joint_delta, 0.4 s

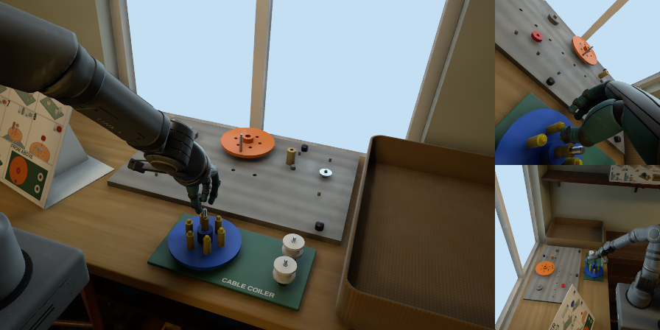R joints 107 21 61 132 35 13 -80, 360 -227 92, 0 -3 -100, 100 -9 0, 20, tips 13 23 105, 20 56 105, 5 56 105. Torso joints 574. Base. Camera -211 -500 613, 78 26 -56, 34 -94 4

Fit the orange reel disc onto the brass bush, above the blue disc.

R143491255345363530800518t500491500i500509500m500509500
